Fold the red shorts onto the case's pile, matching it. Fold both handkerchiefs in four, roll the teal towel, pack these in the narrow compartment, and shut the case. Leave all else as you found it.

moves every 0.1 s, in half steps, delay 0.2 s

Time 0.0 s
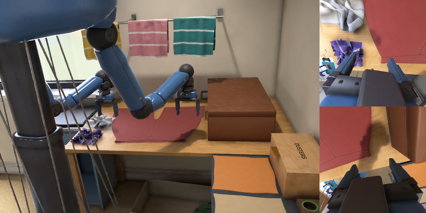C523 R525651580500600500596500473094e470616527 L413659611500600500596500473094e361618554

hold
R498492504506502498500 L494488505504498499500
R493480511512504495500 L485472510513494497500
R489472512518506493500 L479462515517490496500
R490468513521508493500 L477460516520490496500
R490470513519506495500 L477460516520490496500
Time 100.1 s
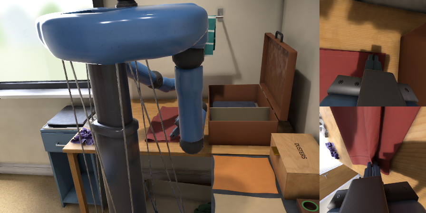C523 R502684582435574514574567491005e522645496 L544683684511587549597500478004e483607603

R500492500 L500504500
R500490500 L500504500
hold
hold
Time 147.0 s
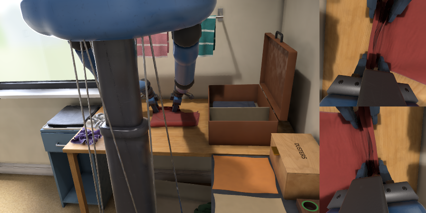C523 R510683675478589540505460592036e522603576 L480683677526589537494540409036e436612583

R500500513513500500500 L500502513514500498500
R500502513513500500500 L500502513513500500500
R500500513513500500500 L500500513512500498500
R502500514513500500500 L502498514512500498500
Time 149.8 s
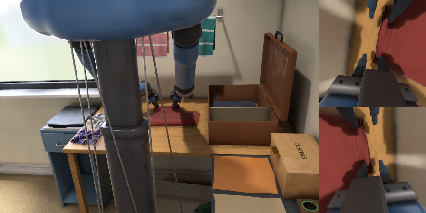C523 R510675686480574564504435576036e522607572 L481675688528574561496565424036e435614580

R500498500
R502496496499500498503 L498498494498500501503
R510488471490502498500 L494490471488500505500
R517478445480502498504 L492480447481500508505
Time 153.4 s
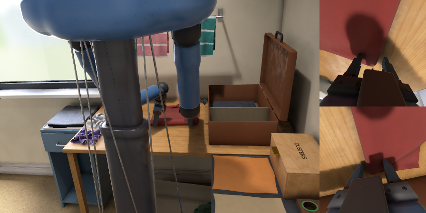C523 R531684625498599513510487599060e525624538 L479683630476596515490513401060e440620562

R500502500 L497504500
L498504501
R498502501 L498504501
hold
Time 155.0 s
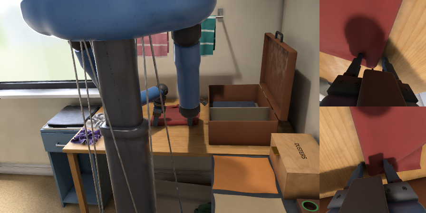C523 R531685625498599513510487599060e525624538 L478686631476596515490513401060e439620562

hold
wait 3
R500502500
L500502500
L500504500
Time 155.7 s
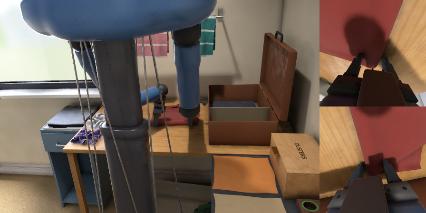C523 R531686625498599513510487599060e525624538 L478686631476596515490513401060e439620562

R500500500
R500502500 L497502500
hold
R500502500 L498502501
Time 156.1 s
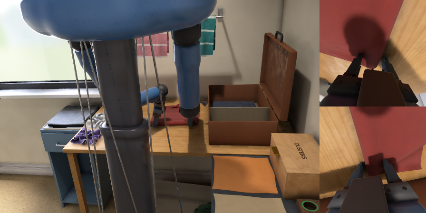C523 R531686625498599513510487599060e525624538 L478686631476596515490513401060e439620562

L500502500
L500502500
hold
hold
hold
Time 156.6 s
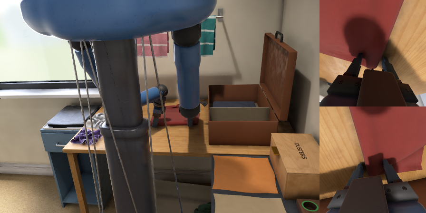C523 R531686625498599513510487599060e525624538 L478687631476596515490513401060e439620562

R498502501
L498502501
R500502500 L498504501
hold
R500502500
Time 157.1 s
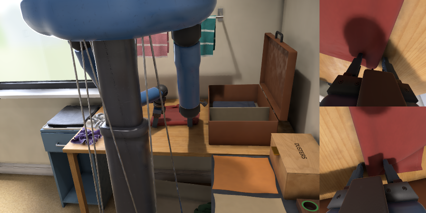C523 R531687626498599513510487599060e525624539 L478687631476596515490513401060e439620562

R500504500 L498504501
hold
R500502500
hold
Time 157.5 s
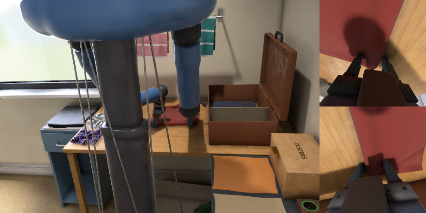C523 R531687626498599513510487599060e525624539 L478687631476596515490513401060e440620563

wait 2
R498502501500500500491 L497504500501500502492
hold
R500500500
hold
R500502500498500501491 L499504498500500500490
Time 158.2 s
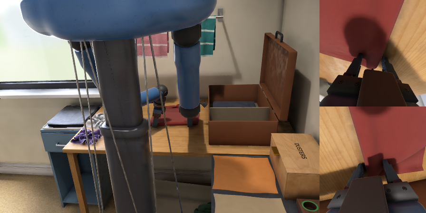C523 R531687626498599513510487599051e525624539 L478687631476596516490514401052e440620562

hold
hold
hold
R500502500500500500490 L497506497498500501490
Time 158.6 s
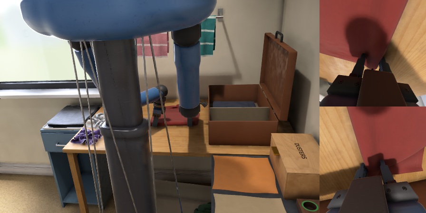C523 R531688626497599513510488599042e525624539 L478687631476596516490514402042e439620562

R500504500
hold
L497506497
R500502500499500498490 L497506497497500500490
R500504500499500498490
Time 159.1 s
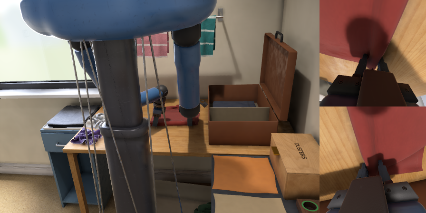C523 R531688626497599513510487599033e525624539 L478687631476596517490515402033e439620562

hold
L497506500
R502504499498500501490 L497506500497500503490
R502504499498500501490
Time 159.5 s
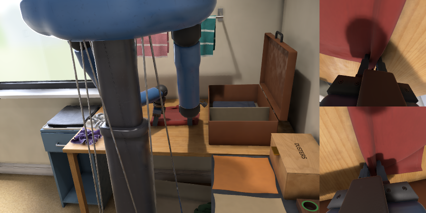C523 R531688626498599513510487599024e525624539 L478687631477596516490514402024e439621562

hold
R502508499 L498506501
R502508499499500498492 L498506501500500500491
R500506497499500498492 L497506500500500500491
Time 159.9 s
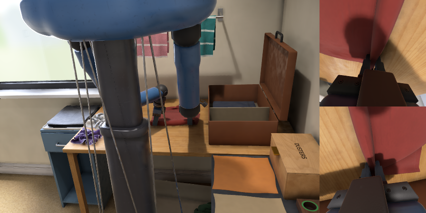C523 R531687626497599514510487599016e525624539 L478687631476596515490513401017e440620562

R500506497497500500493 L497506500498500501493
R502506499497500500493 L498506501498500501493
R502506499498500501493 L498506501498500501493
hold
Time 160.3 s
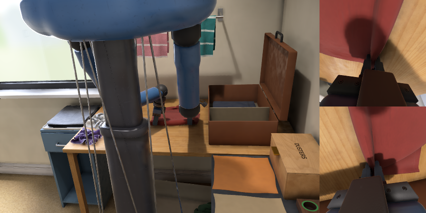C523 R531687626498599514510487599014e525624539 L478687631477596515490513401014e439620562

hold
hold
R502482496499500498500 L497484500503498500500
R502456496503500497500 L497458500506498501500
R502442499506500498500 L497446500507498502500
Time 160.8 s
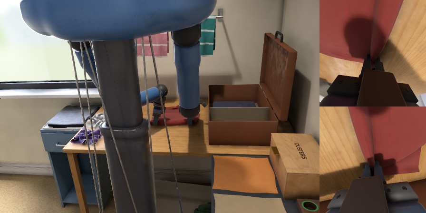C523 R531687626497599514510487599014e525624538 L478686631477596515490513401013e439621562

R500440497506500498500 L497442500507498502500
R500438500509500498500 L499442498508498501500
R500440500510500500500 L498444501511500501500
R500442500513500500500 L497444503513500500500
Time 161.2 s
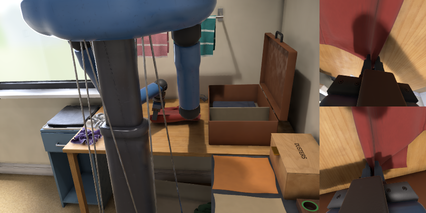C523 R531675625499598518510482598014e524625535 L478674631476595520491519402013e438622560

R498444501513500500500 L497444503513500500500
R498444501513500500500 L497444503513502500500
R497442500513502500500 L497444503513502500500
R497442500514502498500 L494444502514500498500
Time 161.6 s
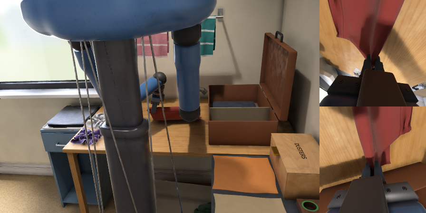C523 R531662626499596527510473596013e524626532 L477662632477593529491528404013e436623557

R496444501514500498500 L494444505514500498500
R493444504516502500500 L492444506514502501500
R488444505516502500500 L489446509514502501500
R485444504516502500500 L488446510516502500500
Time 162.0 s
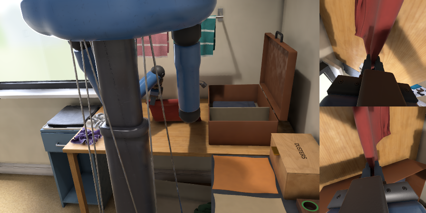C523 R530650626500593537511463592013e524626530 L476650632478589539490538408013e436623556

R485446504514502501500 L485446510516502500500
R485446504514502501500 L483446511514502501500
R485444504516502500500 L485446513514500501500
R485444504516502500500 L486446511516500500500
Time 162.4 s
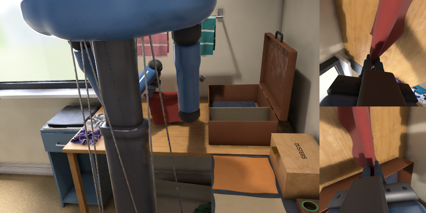C523 R527638627500588547512453587013e523626530 L473638635479584549488548413013e435623555

R485446504516502500500 L485446510517502502500
R484444506516502500500 L483444511515502503500
R482442507514502501500 L482444515514502501500
R481442508513504500500 L480442519513504500500
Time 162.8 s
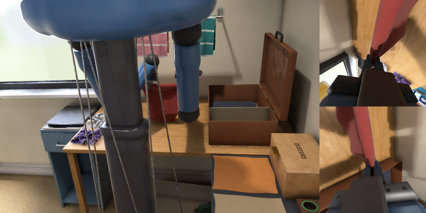C523 R523626628501582557514443581013e522626531 L470626637480578559487558419012e435623555

R478442511513506500500 L478442524513504500500
R475440510513504500500 L476442525514504501500
R473438512513504500500 L475440526513504503495
R473440512513506500500 L475440526513504503495
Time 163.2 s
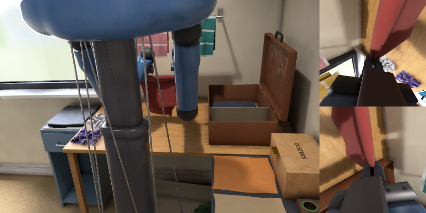C523 R518613630502576565516436575013e521625536 L466613641482572567485565426011e436623558

R473438512513506500500 L475440526513504500495
R475438510513504503500 L475440526513504500500
R476444509511504501500 L476444525511504501500
R487464506507504499500 L484464516
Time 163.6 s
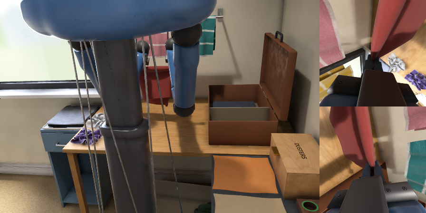C523 R512600632505570571519429568013e517622544 L461600647484565574482572433008e437621563

R496486501 L492488506504498502500
hold
hold
hold
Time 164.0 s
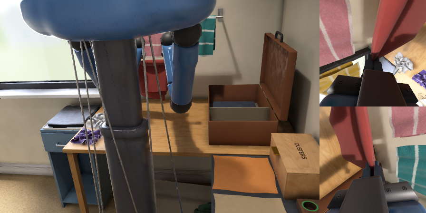C523 R509594633506567574520427565013e515621547 L458594650485562577481574436008e438620565

L498500501
hold
hold
hold
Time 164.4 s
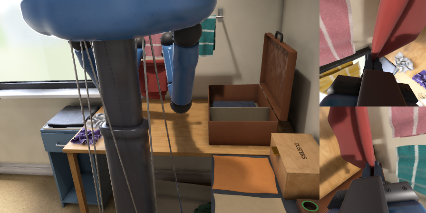C523 R509594633506567574520427565013e515621547 L458594650485562577481575436008e438620565

hold
hold
L498500501500500500500
hold
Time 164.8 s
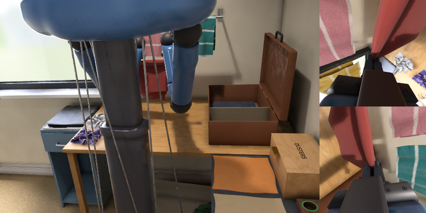C523 R509594633506567574520427565013e515621547 L458594650484562577481575436008e438620565

hold
hold
hold
hold
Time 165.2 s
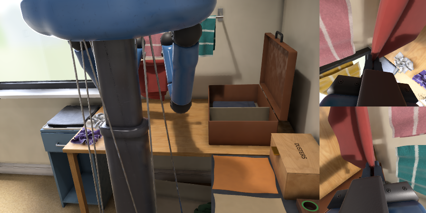C523 R509594633506567574520427565013e515621547 L458594650485562577481574436008e438620565

hold
hold
hold
hold
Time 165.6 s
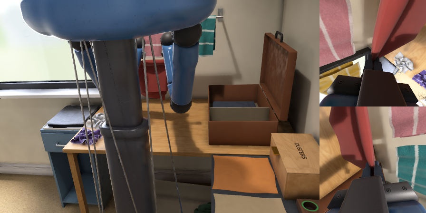C523 R509594633506567574520427565013e515621547 L458594650485562577481574436008e438620565

hold
hold
hold
hold
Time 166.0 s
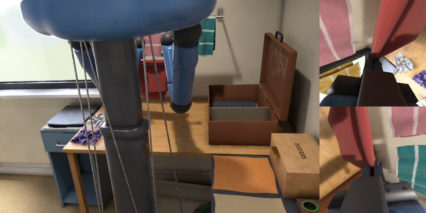C523 R509594633506567574520427565013e515621547 L458594650485562577481574436008e438620565

hold
hold
hold
hold
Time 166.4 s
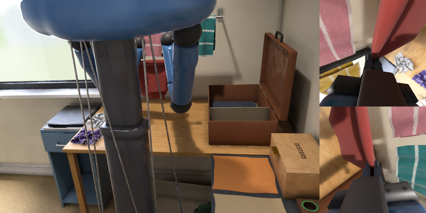C523 R509594633506567574520427565013e515621547 L458594650485562577481574436008e438620565

hold
hold
hold
hold
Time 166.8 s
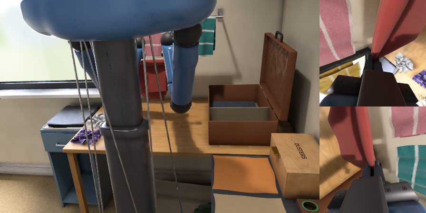C523 R509594633506567574520427565013e515621547 L458594650485562577481574436008e438620565

hold
hold
hold
B500500496
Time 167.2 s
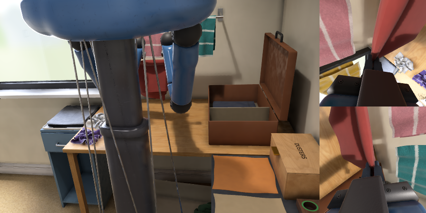C523 R509594633506567574520427565013e515621547 L458594650485562577481574436008e438620565

B500500488
B500500478
L500500500 B500500468
B500500458
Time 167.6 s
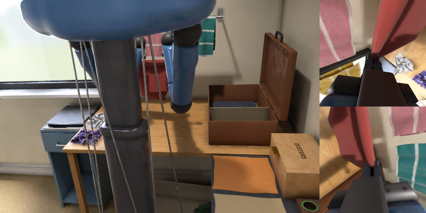C523 R512594632508567574522427564013e517621545 L462594650487562577479574437008e440620566

B500500450
B500500442
B500500436
B500500430
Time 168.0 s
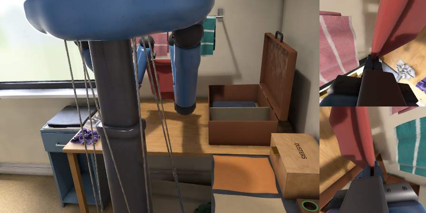C523 R529594625518567572530427561013e522621537 L481594649498562578471574440007e449620569

B500500426
B500500423
B500500421
B500500421
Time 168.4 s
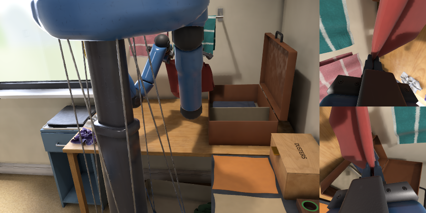C523 R553594608533567567543427553013e527621524 L512594642515562577458574448007e464620571

B500500424
B500500428
B500500432
B500500436
